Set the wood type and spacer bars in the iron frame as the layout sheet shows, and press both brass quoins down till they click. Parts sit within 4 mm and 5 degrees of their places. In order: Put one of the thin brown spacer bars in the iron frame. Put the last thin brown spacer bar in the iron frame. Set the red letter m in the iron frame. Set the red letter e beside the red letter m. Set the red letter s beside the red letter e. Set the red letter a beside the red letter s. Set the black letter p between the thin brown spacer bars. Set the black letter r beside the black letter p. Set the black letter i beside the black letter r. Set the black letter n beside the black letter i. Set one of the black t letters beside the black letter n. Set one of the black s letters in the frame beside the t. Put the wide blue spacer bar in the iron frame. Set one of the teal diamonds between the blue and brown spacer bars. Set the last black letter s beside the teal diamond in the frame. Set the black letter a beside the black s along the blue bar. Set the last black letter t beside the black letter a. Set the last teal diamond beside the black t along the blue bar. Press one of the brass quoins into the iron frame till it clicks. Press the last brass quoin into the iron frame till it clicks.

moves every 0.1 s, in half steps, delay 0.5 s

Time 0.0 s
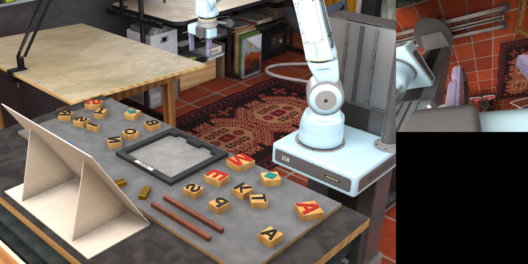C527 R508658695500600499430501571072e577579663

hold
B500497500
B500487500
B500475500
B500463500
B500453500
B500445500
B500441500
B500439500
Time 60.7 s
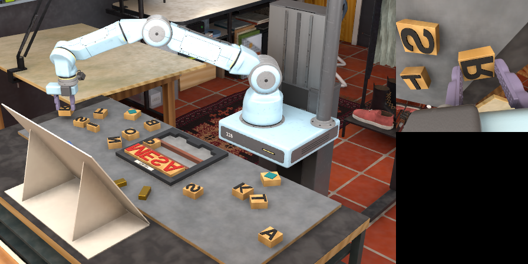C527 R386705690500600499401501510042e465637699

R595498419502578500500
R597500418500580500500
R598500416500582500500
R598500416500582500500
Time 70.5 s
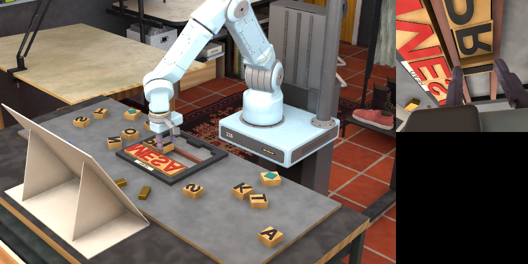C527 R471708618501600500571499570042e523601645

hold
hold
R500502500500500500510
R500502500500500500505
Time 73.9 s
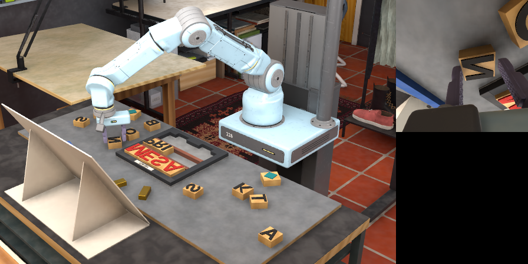C527 R426711638500600499598500522043e495619647

R502468499
R512456494500498500500
R523454489502492500500
R553466475502484500500
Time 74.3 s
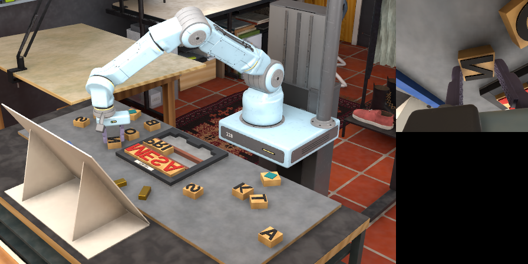C527 R426711638501600499598500522042e495619647

R583482460500474498500
R600492449500468498500
R605498446500466500500
R607500447500468500500
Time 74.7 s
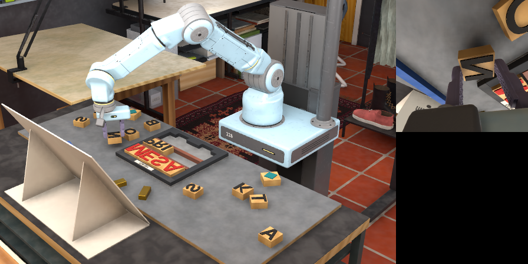C527 R427705637500600499597500522042e497616648

R609500447500468498500
R604502450500468498500
R595504452500470500500
R567510466500478500500
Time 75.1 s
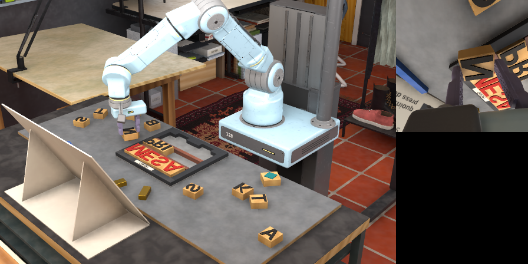C527 R446700628501600500591500542042e513605646

R539514480500486500500
R516512491
hold
R500500500
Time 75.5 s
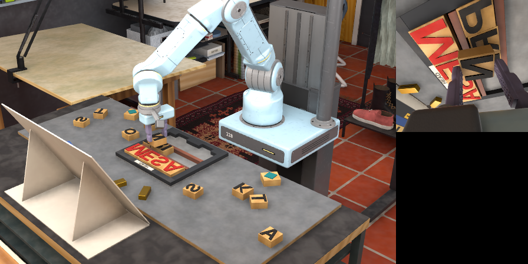C527 R469701617501600500578500563042e527599646

hold
R500500500
R500506500
R500512500
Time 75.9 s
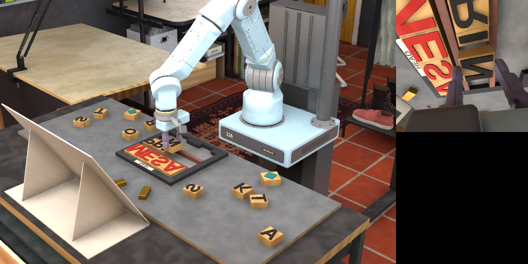C527 R477703613500600500572500570042e529598645

R500514500500498500500
R500516500
R500518498
R500518500
R498514501
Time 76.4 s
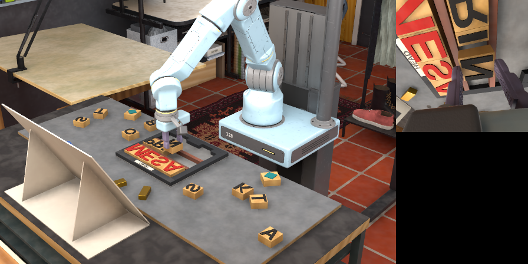C527 R477704613500600500572500570042e529599644

R497512503
R498510501
R498508501
hold
